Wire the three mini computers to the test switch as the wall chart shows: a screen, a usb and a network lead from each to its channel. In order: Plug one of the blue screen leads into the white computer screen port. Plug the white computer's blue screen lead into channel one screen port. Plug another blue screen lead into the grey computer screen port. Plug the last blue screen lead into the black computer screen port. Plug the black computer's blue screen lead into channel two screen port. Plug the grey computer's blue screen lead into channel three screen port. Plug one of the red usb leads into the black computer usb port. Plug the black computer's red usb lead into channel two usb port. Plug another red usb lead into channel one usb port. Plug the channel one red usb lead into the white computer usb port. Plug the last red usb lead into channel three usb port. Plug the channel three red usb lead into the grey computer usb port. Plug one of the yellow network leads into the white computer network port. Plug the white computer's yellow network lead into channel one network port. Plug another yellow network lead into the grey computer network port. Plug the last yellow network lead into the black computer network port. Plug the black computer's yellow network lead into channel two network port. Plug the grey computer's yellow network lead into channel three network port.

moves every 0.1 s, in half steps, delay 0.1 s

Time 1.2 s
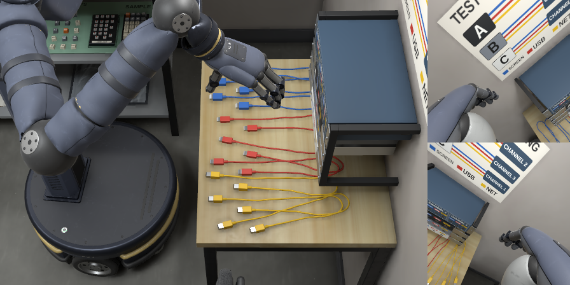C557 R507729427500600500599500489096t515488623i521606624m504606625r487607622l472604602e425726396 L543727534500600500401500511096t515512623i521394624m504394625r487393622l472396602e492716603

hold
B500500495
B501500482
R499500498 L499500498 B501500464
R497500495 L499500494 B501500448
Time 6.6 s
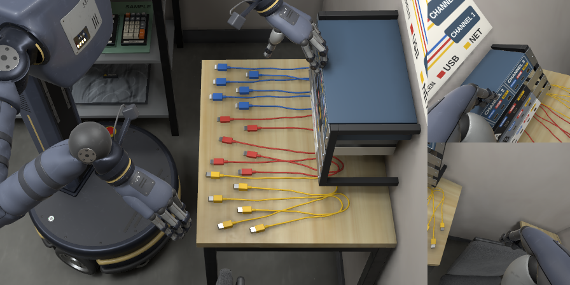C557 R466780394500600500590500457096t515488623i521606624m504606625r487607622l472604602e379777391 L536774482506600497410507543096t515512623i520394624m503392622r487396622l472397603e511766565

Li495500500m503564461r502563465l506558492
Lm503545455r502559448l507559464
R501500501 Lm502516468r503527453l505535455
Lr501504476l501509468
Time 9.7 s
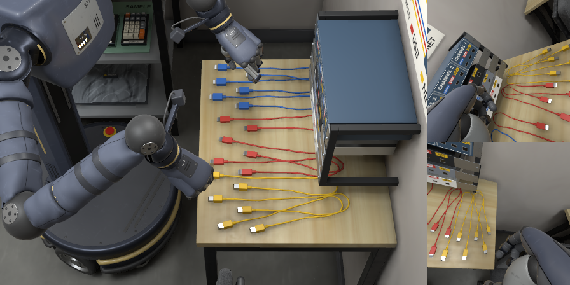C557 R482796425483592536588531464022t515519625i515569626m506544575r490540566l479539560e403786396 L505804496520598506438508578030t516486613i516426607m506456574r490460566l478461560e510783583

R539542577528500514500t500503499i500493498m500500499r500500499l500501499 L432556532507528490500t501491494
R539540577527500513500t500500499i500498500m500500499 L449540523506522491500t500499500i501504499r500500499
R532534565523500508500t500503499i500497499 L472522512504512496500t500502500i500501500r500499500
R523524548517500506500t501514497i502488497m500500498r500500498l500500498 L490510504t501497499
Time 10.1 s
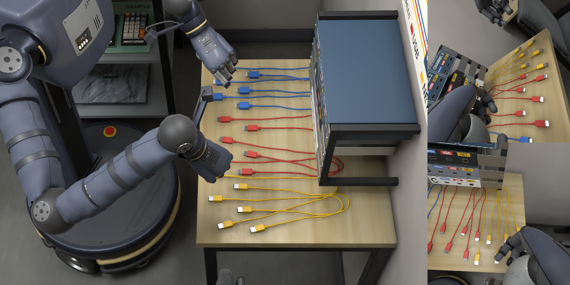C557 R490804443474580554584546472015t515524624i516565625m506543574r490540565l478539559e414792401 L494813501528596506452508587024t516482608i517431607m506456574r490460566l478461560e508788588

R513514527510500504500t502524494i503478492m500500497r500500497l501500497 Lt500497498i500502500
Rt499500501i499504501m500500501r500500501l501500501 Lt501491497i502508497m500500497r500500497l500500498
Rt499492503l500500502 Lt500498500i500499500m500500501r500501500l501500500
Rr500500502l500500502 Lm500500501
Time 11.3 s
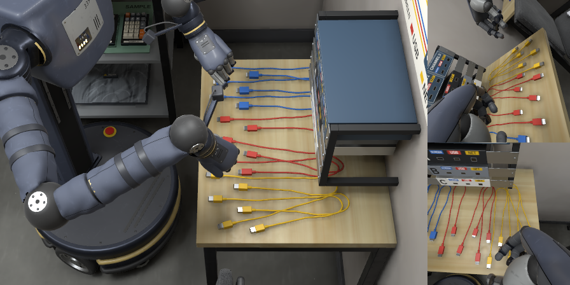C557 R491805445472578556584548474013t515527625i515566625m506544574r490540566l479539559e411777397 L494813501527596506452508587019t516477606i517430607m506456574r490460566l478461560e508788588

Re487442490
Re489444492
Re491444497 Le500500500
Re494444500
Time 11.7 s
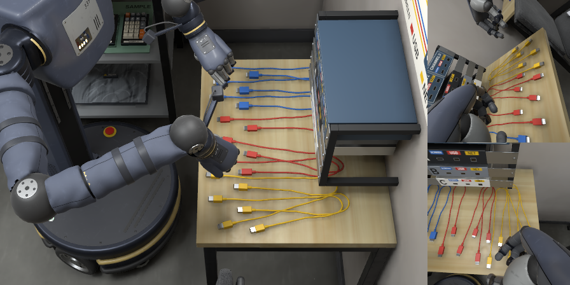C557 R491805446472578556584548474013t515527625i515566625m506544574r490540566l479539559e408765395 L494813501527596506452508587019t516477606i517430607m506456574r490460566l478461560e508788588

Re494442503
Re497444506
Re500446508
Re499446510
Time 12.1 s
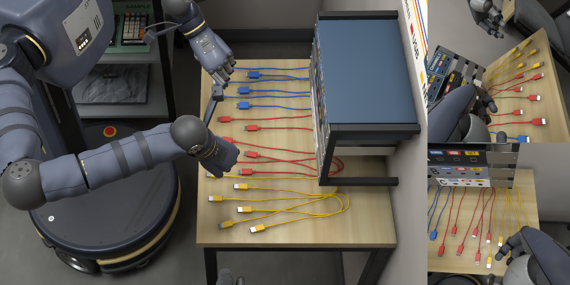C557 R491805445472578556584548474013t515527625i515566625m506544574r490540566l479539559e408753396 L494813501527596506452508587019t516477606i517430607m506456574r490460566l478461560e508788588

Re499444513
Re503442517
Re503442520
Re503456517
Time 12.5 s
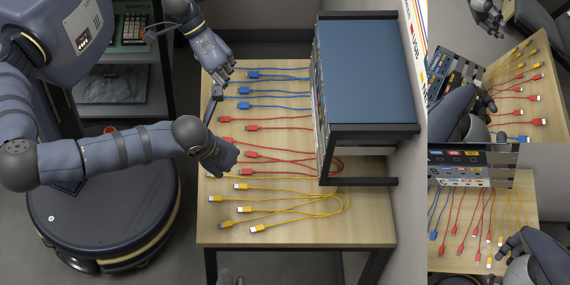C557 R491805445473578556584548474013t515527625i515566625m506544574r490540566l479539559e408741400 L494813501527596506452508587019t516477606i517430607m506456574r490460566l478461560e508788588

hold
hold
hold
L499512507503508497500
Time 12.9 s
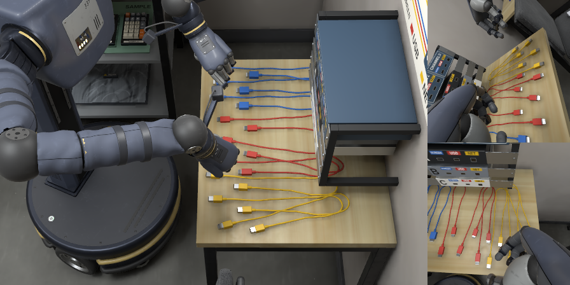C557 R491805445473578556584548474013t515527625i515566625m506544574r490540566l479539559e408739401 L494813501528596506452508588019t516477606i517430607m506456574r490460566l478461560e508788588

L497526514504516493500
L497542523506524489500
L496552530507530487500
L495558531508534486500
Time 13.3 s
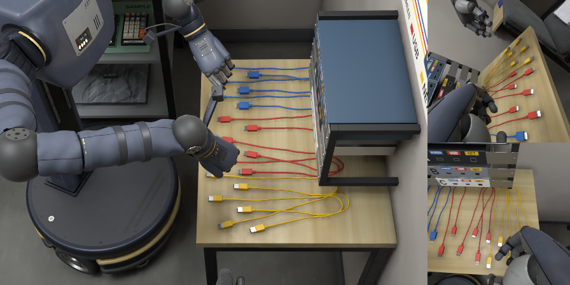C557 R491805445473578556584548474013t515527625i515566625m506544574r490540566l479539559e408739401 L494821505535593505467507594019t516477606i517430607m506456574r490460566l478461560e505790597

L495560531508534486500
L495560531510534484500
L496556530508534486500
L497546525506528489500
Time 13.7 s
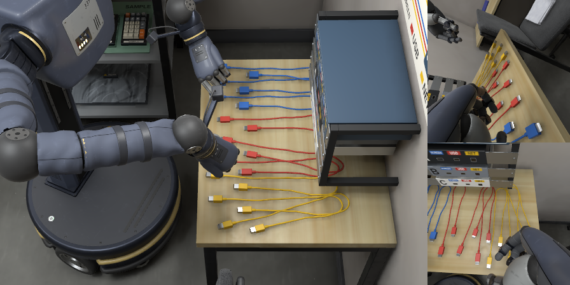C557 R491805445473578556584548474013t515527625i515566625m506544574r490540566l479539559e408739401 L494835512547588500496502600019t516477606i517430607m506456574r490460566l478461560e499792610

L499534518506518491500
L499518510504510496500
hold
hold
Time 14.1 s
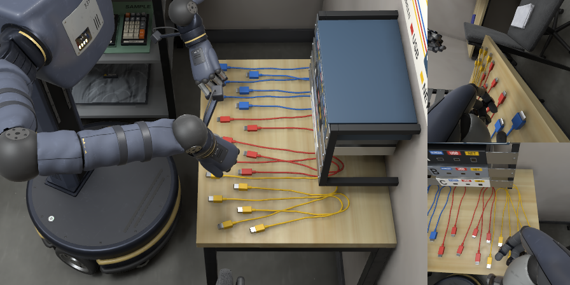C557 R491805445473578556584548474013t515527625i515566625m506544574r490540566l479539559e408739401 L493838514550587499502500600019t516477606i517430607m506456574r490460566l478461560e497792614

hold
L500514497499500501500e501500499
L500528494
L500536494500498503500
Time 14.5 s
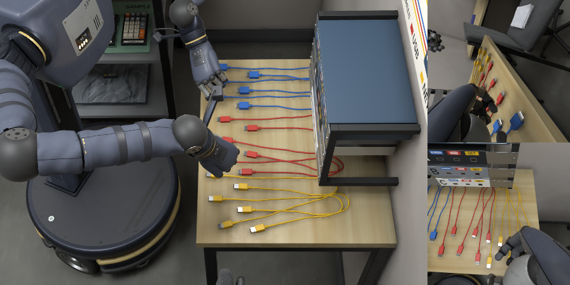C557 R491805445473578556584548474013t515527625i515566625m506544574r490540566l479539559e408739401 L494841513550587499502500600019t516477606i517430607m506456574r490460566l478461560e497793614

L499538496
L500534497
L500526497t501496500i500504500
L499516496t500497499i500503499m500500499
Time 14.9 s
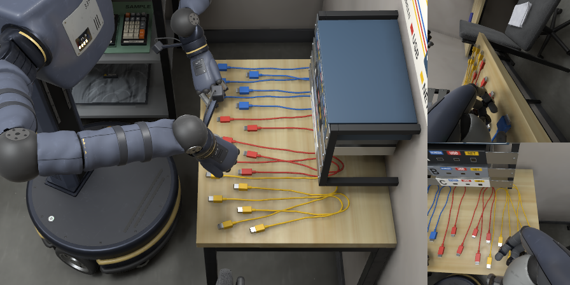C557 R491805445473578556584548474013t515527625i515566625m506544574r490540566l479539559e408739401 L493848513549587499501500600018t517476606i517430607m506456574r490460566l478461560e496797613

L500508494t500497500i500503500m500500499
L500506497t501497500i500505500m500501500
Lm500500501
L501504501499500499500t502497500i501505500
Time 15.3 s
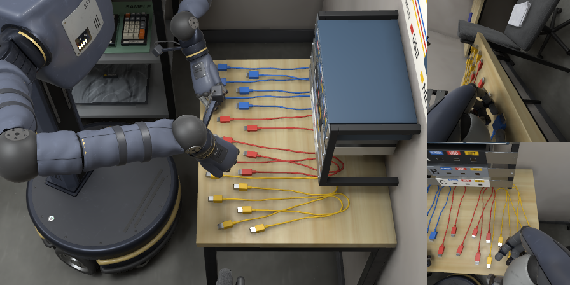C557 R491805445473578556584548474013t515527625i515566625m506544574r490540566l479539559e408739401 L493849512549587500501500600011t516472606i518436608m506457574r490460566l478461560e496798612

Lt501497500i500505500
R500500500 Li501505500
Lt500500499i500501499
L500500503500500497500t501495497i501505497m500500497r500499498l501500498
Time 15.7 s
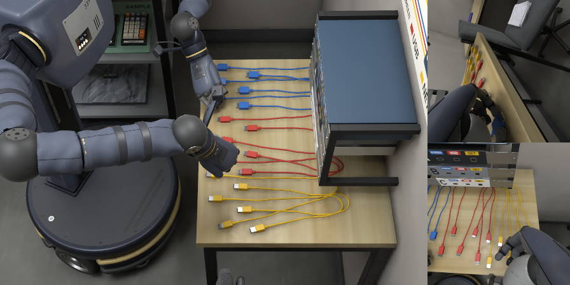C557 R491805445473578556584548474013t515527625i515566625m506544574r490540566l479539559e408739401 L493849512549587499501500600008t517471606i518438608m506457575r490460566l478461560e496798612

L500498503t502490495i502510494r500500497
L500482500503504497500t501488495i502511494m500500497l501500497
L499466499507510496500t501487494i502513494m500500497r500500497
L500460494510516493500m500500497r500500497l501500497
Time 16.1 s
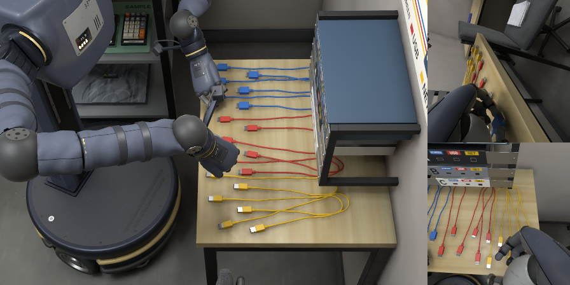C557 R491805445473578556584548474013t515527625i515566625m506544574r490540566l479539559e408739401 L493846512552586499505498600007t518469606i518438607m506457571r490460563l479461557e497796612

L503464491513522490500m500500497r500500497
L504474490515526487500m500500497r500500497l500500498
L506482489517526486500m500500497r500500497l500500498
L506486489517528486500
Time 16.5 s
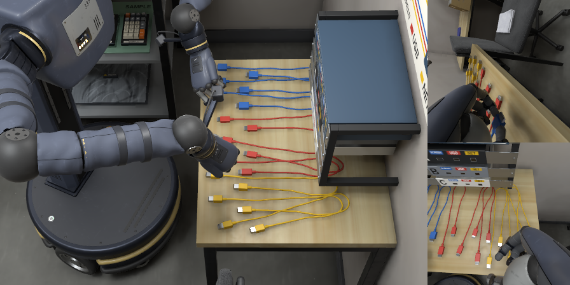C557 R491805445473578556584548474013t515527625i515566625m506544574r490540566l479539559e408739401 L495840510559581499522486597007t518469607i518438608m506456567r490460559l479461554e501791608

L504486487518528487500m500500497r500499498l500499498e520472474
L504486487518528487500e520468472
L507488487517528486500
L507488487517528486500m500499498r499499499l500499499
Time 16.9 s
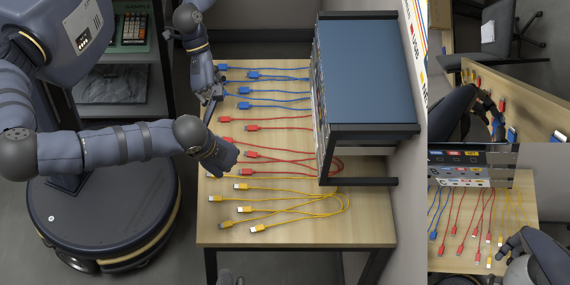C557 R491805445473578556584548474013t515527625i515566625m506544574r490540566l479539559e408739401 L496837507567574495539471587007t518469607i518438608m506456564r491460558l479460552e505785602

L506488489517528486500
L506486489517528486500
R500500503 L506486489517528486500r500499499l500499499
R504506513506500503500 L506486489518528487500
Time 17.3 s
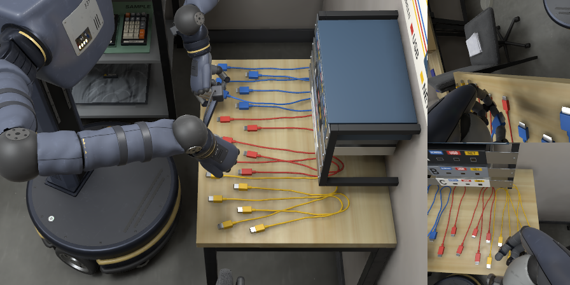C557 R491805446473578556584548474013t515527625i515566625m506544574r490540566l479539559e408739401 L498834504573568490552455573007t518469607i518438608m506455563r490459557l478459551e508780597

R512512528513500507500 L506486489520528486500
R522522546521498510500 L507488487518528484500r500498499
R527530563527498513500 L508488489517528486500
R530534572531500514500e560544516 L507488490517528486500
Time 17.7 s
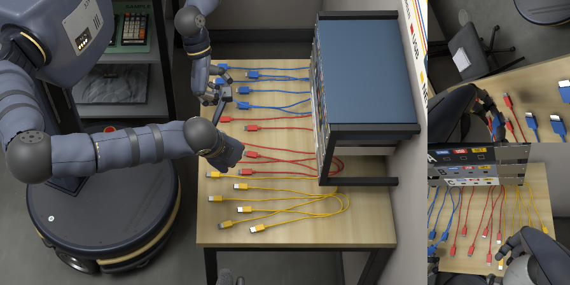C557 R495809455467567566580557482013t515527625i515566625m506544574r490540566l479539559e416744402 L499831501577561483560440554007t518469607i518438608m506455563r490457556l478458551e510774591

R532532573531500514500e558544521 L507486490517528486500
R530532572531500514500e557552522 L506486489518528487500
R529534573531500514500e555562524 L507486487518528487500
R529534573531500514500e554564528 L508486489517528486500
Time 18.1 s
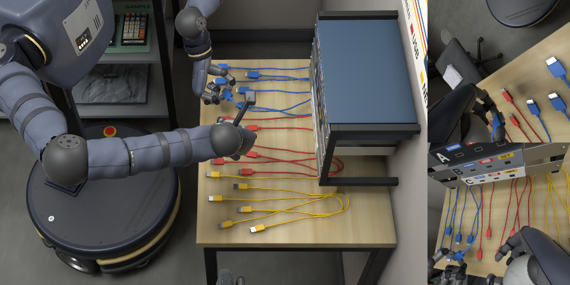C557 R501816472460546579573568497013t515527625i515566625m506544574r490540566l479539559e429756407 L501828499578556474562428532007t518469607i518438608m506455563r490457555l478458551e511768586

R527532569530498512500e548564531 L507486490517528486500
R522526555524500510500e536550527 L504490493514522489500
R516518538516500507500e523538520 L503492494510516493500
R507508518e513522510 L501494496504508496500
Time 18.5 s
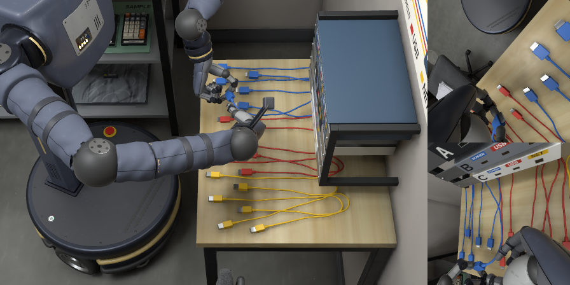C557 R506821485456528585567573511013t515527625i515567625m506544574r490540566l479539559e437767413 L502825497578552466559420513007t518469607i518438608m506455563r490457555l478458551e511764583

Re503506503
R499500501500502500500
hold
hold
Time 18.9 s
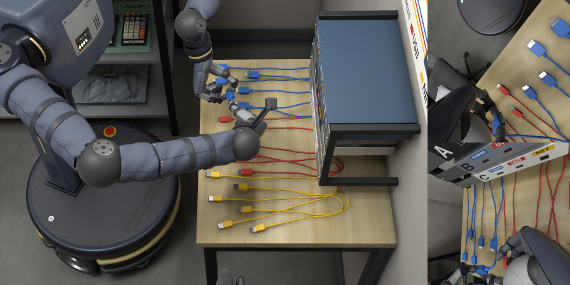C557 R506821485457528586567573510013t515527625i515567625m506544574r490540566l479539559e438768414 L502825496578552465559420513007t518469607i518438608m506455563r490457555l478458551e511764582

R496500510497494500500
R493500521493490499500 L500500500
R488502533490488499500
R485504538490488499500t500505500i500496500 Lt500488493i503514493
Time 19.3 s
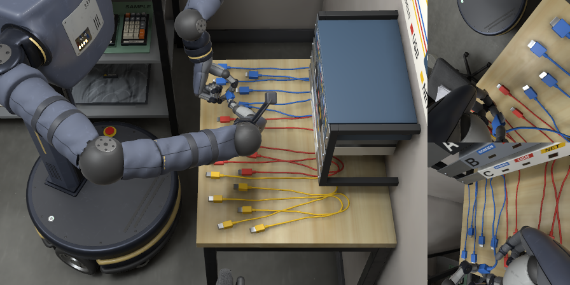C557 R505821488452532582567573511013t515527625i515568626m506544574r490540566l479539559e440766416 L502825497578552465559420513007t518469607i518438608m506455563r490457555l478458551e511764582

R482508536494492500500t500506500i500495500
R483508528497496500500t500506500i501494500
R489504517500498500500t500505500i501499500
Rt500505500
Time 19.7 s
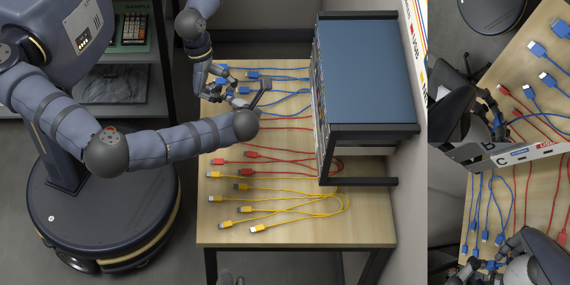C557 R502823494449535579567573512005t515533625i516564626m506543574r490540566l479539559e441765417 L502825496578552465559420513007t517469606i520438608m506455563r490457555l478458551e511764582

R500500500501502501500t500505500
Rt500505500i499501500
Rt500505500
Rt500505500
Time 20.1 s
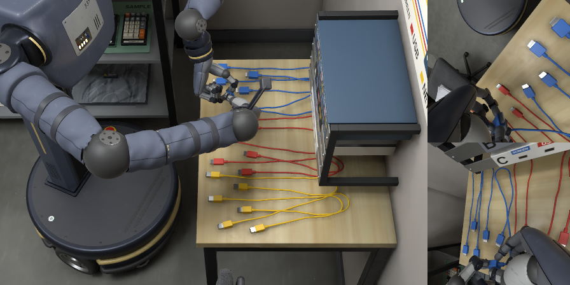C557 R502823494449534579567573511001t515539625i515566626m506544574r490540566l479539559e441765417 L502825496578552465559420513007t517468606i520438608m506455563r490457555l478458551e511764582

R499500499501502499500t500505498i501494498
Rt501516494i502483495m500500498r500500498l500500498 Lt500491496i500511494
Rt503527487i505472489m500500497r500500497 Lt500497499i500504499
Rt503530485i505471487m500500497l501500497 L500500500500502500500t500501500i500499500
Ri505472488m500500497r500500497 Lt500502500i501498500
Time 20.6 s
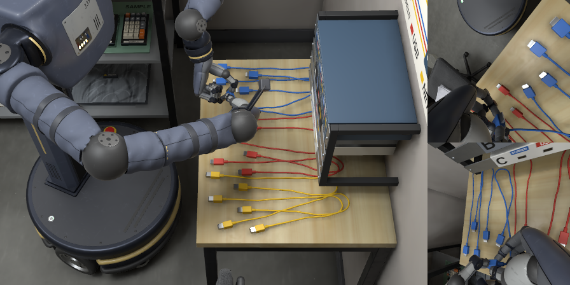C557 R502823494450534580567573511000t515541624i515561625m506544572r490540564l478539558e440765416 L502825496578552465559420513007t517469607i519438609m506455563r490457555l478458551e511764583

R500500503501500501500m500500497r500500497l501501498 Lt500504501i501496500
Rm500500497l501500498 L499500501499500499500t500505500i500496500
Ri504472487m500500497r500500497l500500498 L499498501t500508500i499493500m500501505r500502504l500502504
L489492506t500505499i498495499m500502507l500501503
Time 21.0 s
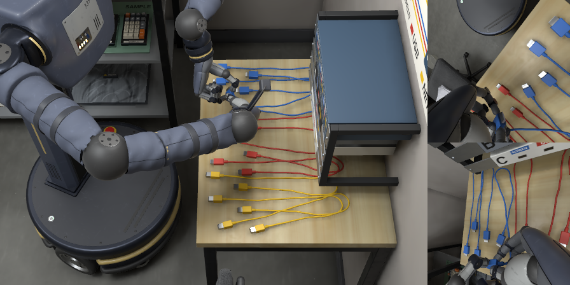C557 R502823494450533580567573512000t515541624i517561625m506544569r490540561l479540555e441766417 L502825497578552464559420513014t517473607i520434609m506455563r490457556l478458551e511764583

Rm500500497r500501497l500500498 L476484510t500502499i498497499m500502508r500502507l501502506
R499500499 L465478516m500500506l500500503e499480499
Rm500500497r500501498l500501498e503492503 L461474517501498501500t500499500m500499504r500500502l500500503
L466476514i499500500m500499503r500500502l500500502
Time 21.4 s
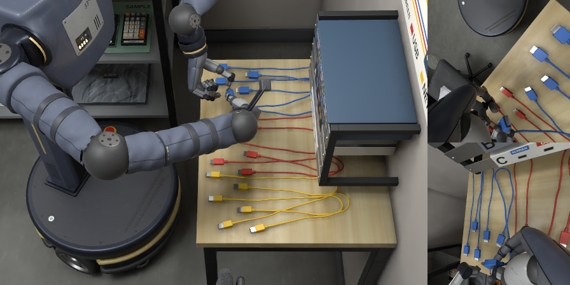C557 R502823494450533580567573512000t515541624i516561625m506545566r490541558l479540553e441765417 L497821499578551464559420513018t517477606i518430608m506457572r490459563l478460556e511760583

Rm500500497r500501498 L477484509r500500502
L489494506
Rr499501499l500501499 Lr500500502l501500501
hold
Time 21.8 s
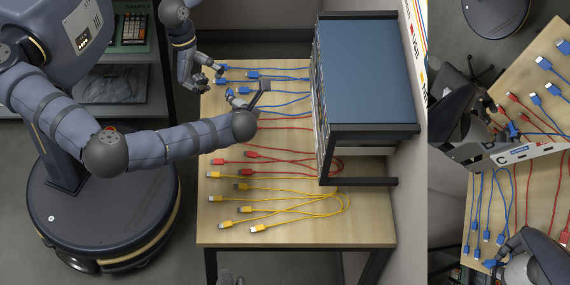C557 R502823494450533580567573512000t515541624i516561625m506545564r490542556l478541552e441765417 L492819501578552465559420513018t517477606i517430608m506457574r490459564l478460558e511759582

Lr500501501
Lr500501501l500501501
hold
R501500499501502501500 L501500499499498501500
R506500497504508504500 L503504500496492504500
R511502494511516508500 L507508501492486509500
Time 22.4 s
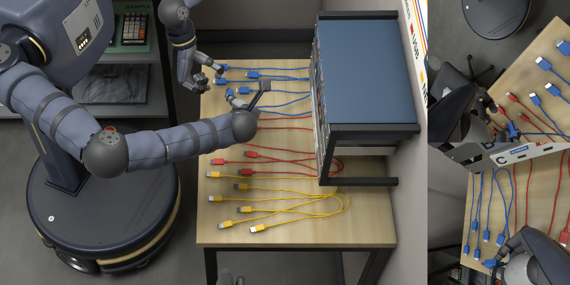C557 R502823494452531582566574511000t515541624i516561625m506545564r490542556l478542551e441765416 L493819501578553467560421515018t517476606i517430608m506457574r490460566l479461560e511760583

R515504493517524511500 L513514501487480516500
R517504491520528514500 L517516503483476520500
R520504491521528515500 L516516504482474519500
R518506490521528515500 L516516504482474519500
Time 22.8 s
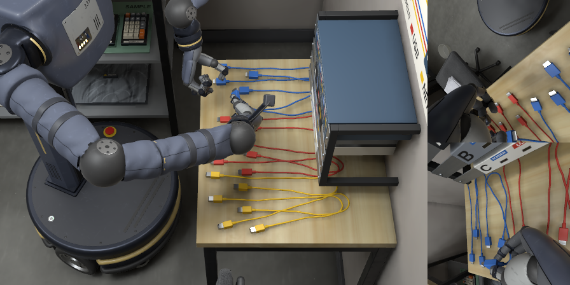C557 R506823492464517592562578510000t515541624i516561625m506545564r490542556l478542551e438771414 L496822502576559473565431532018t517476606i517430608m506457574r490460566l479461560e510765589

R517506491521530515500 L517516503482474519500
R517504491521530515500 L517516503482474519500
R518504493520528514500 L516516504483476520500
R518504493520528514500 L517518506483476520500
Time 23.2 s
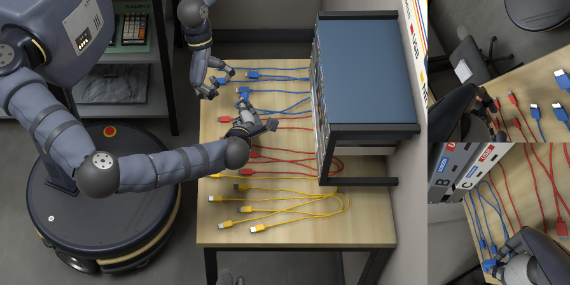C557 R511824491486497599554584510000t515541624i516561625m506545564r490542556l478542551e434778411 L499826503571567479565448555018t517476606i517430608m506457574r490460566l479461560e509771597

R518504493519530515500 L518518504482474519500
R517504494517530517500 L517516503482474519500
R517502494517530517500 L516516504482474519500
R515504493516530518500e489502492 L517516506483474517500
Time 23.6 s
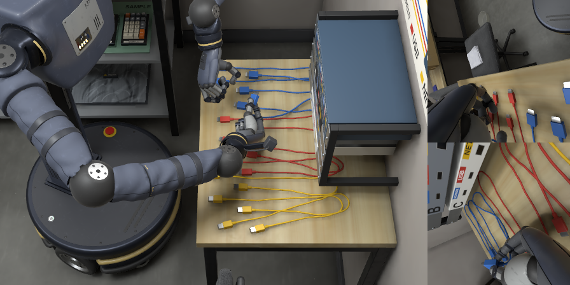C557 R516824489506485599546588510000t515541624i516561625m506545564r490542556l478542551e431782409 L502830503566574483560463571018t517476606i517430608m506457574r490460566l479461560e506776604

R517502494513530518500 L517516506485474519500
R517502494511530520500 L516518504483474520500
R517502494510530521500 L518518504482474519500
R517500494509530523500 L518516504482476519500
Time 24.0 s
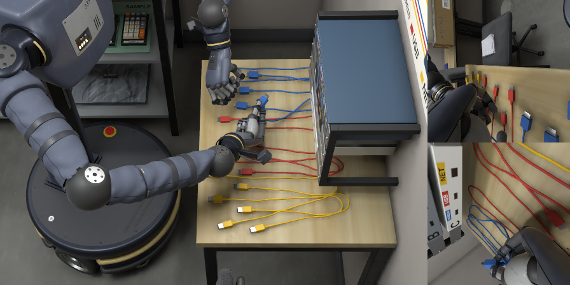C557 R520824488531478593536593510000t515541624i516561625m506545564r490542556l478542551e430780408 L506834505558580486548480585018t517476606i517430608m506457574r490460566l479461560e503781609

R517500497507530524500 L517516506482476519500
R517500497507530524500 L516516504485476516500
R518500496507530524500 L513512504487482513500
R518500496507530524500 L507506501492488509500
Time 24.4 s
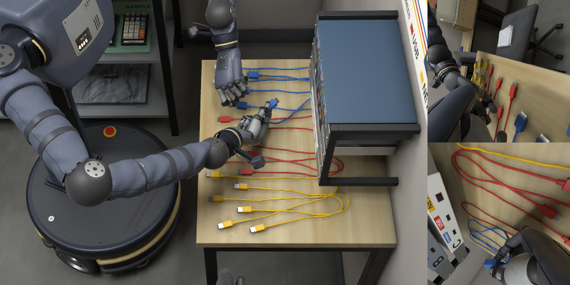C557 R526825486557481580519598509000t515541624i516561625m506545564r490542556l478542551e432774409 L509838506549586485533498594018t517476606i517430608m506457574r490460566l479461560e500784614

R517498497506528523500
R520498497506530523500
R524498498507530524500 L501500501
R528500500509530523500
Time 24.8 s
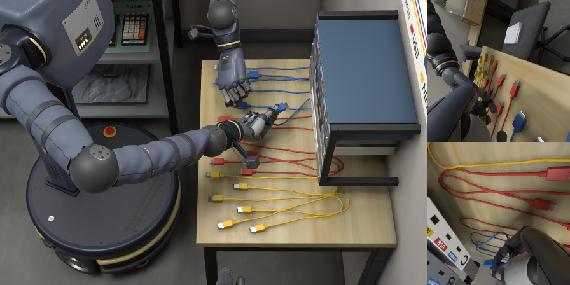C557 R530825485574488567506599511000t515541624i516561625m506545564r490542556l478542551e437764413 L509838506548587485530500595018t517476606i517430608m506457574r490460566l479461560e500785614

R537498500510530521500
R541498501510528518500
R535498501507524513500
R524500501504516507500
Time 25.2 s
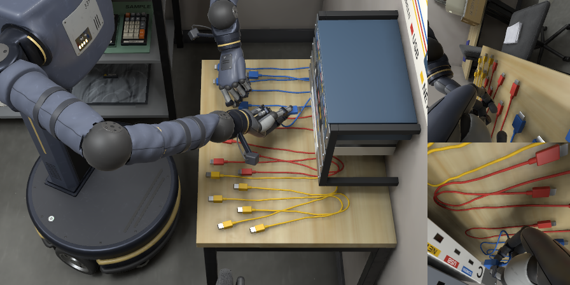C557 R539825484587496549495598518000t515541624i516561625m506545564r490542556l478542551e444758421 L510838506548587485530500595018t517476606i517430608m506457574r490460566l479461560e499785614

hold
hold
L499500499
R500498500
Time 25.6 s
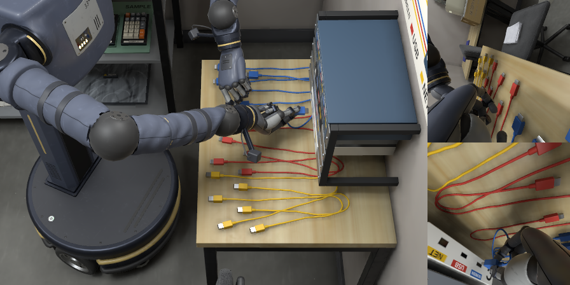C557 R541825484589497545494598520000t515541624i516561625m506545564r490542556l478542551e445757422 L510838506548587485531500595018t517476606i517430608m506457574r490460566l479461560e500785614

hold
R504500501
R510500501
R513500501499500501500
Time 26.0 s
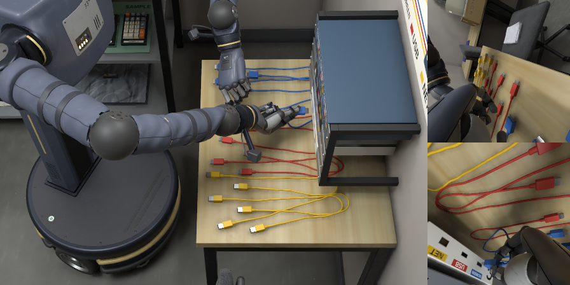C557 R541825484589497545494598520000t515541624i516561625m506545564r490542556l478542551e445757423 L510838506548587485531500595018t517476606i517430608m506457574r490460566l479461560e500785614

R513500501
R511498500
R511498497501502499500
R511500497t504532483i505469485m500500499r500501500
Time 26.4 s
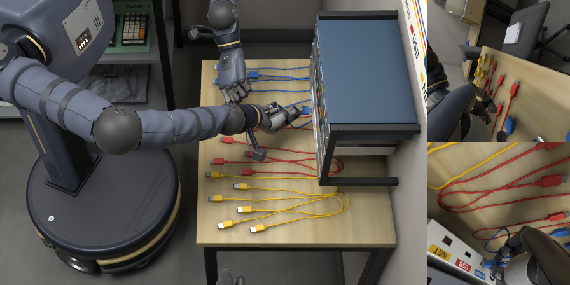C557 R544825484590497544493598520000t515542624i516561625m506545564r490542556l478542551e447757425 L509838506548586485531500595018t517476606i517430608m506457574r490460566l479461560e500785614

R510500499t504533482i506468484
hold
hold
R510498499503500500500
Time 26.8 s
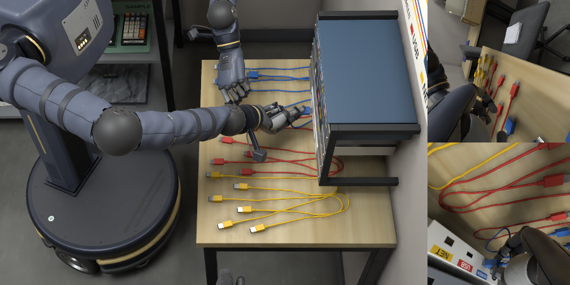C557 R544825484590497544493598520000t515542624i515561625m506545563r490543556l478542551e447757425 L509838506548586485531500595018t517476606i517430608m506457574r490460566l479461560e500785614

R514498497507500499500
R520498497
R528498497
R531496497
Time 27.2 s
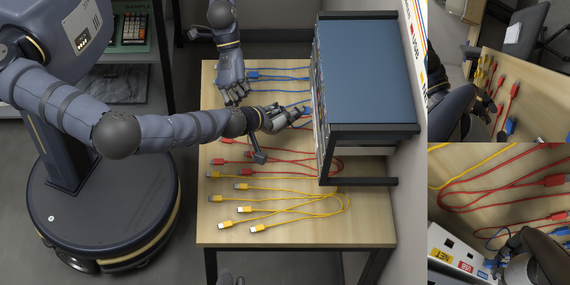C557 R545825484589496545493597523000t513542624i515561625m506545563r490543556l478542551e447759425 L509838505548586485531500595018t517476606i517430608m506457574r490460566l479461560e500785614

R531496497500502500500
hold
R524498498
hold
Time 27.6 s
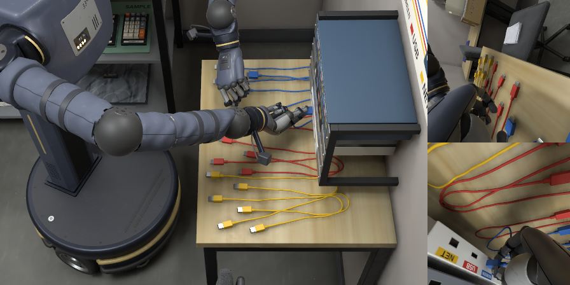C557 R546825484589496545493597523000t512543623i515561625m506545563r490543556l478542551e448759426 L509838505548586485531500595018t517476606i517430608m506457574r490460566l479461560e500785614

hold
R516498501 L510504499500492500500
R507498501 L514506494500482503500
R501498504 L518510490500472503500
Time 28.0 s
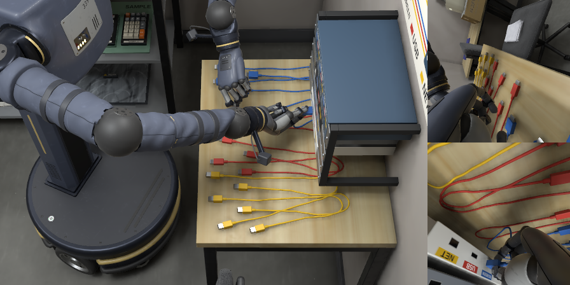C557 R546825484589496545493597523000t512542624i515561625m506545563r490543556l478542551e447759425 L510838505548587488525500597018t517476606i517430608m506457574r490460566l479461560e500786613

R496498504t507531483 L521510490501466501500
Rt505520490i504478490m500500502r500500502l500499501 L520508489500462500500e510522467
Rt503496499i501498498m500498507r500498506l501497503 L520510489500462500500
Rt502479501i500512501m500499509r500498505l501498507 L513522490500472500500
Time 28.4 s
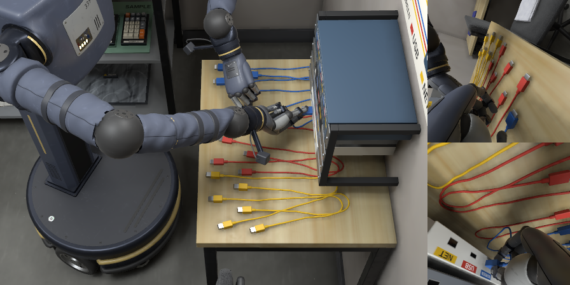C557 R546825484590496544493597523000t514541623i515562625m507544565r490542558l478540552e447759425 L515841503549587501498500600018t517476606i517430608m506457574r490460566l479461560e502791606

R500498503500502500500t501476501i499515501m500499505r500498507 L507534496500484500500
R499498501t500478501i499516501m500500504 L503534500500492500500
R496500499t500491500i500506500m500500504r500500504l500500502 L500528506t500496500i500504500
R484502490499494496500t500498500m499501506 L500522506t500497499i500503499r500500499
